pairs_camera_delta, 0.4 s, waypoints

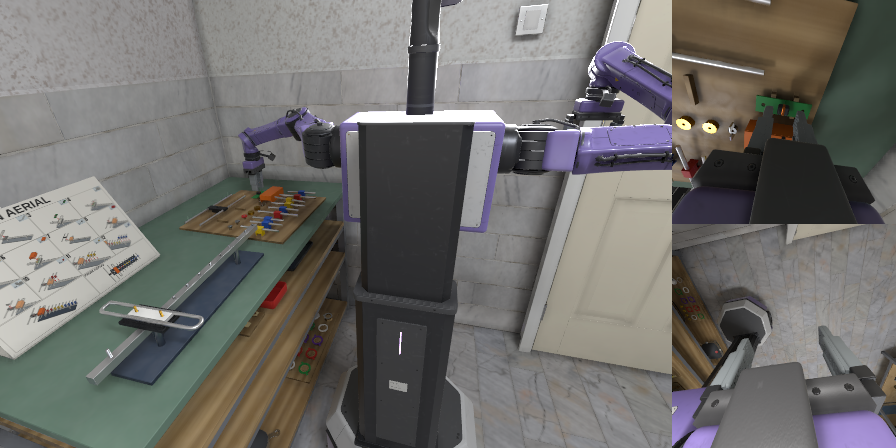R 697 -217 895, 5 89 45, 96 8 -28, 94. L -347 -167 1422, 5 89 45, 34 -44 83, 31. Base. Camera 1315, -5 -89 -45

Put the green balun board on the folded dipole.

R: position x=+0 y=+0 z=+0 | L: position x=+1 y=+20 z=+10 rotation rx=+0.4 ry=+0.3 rz=+0.3 | base forward=+0 left=+0 turn_left=+0.0
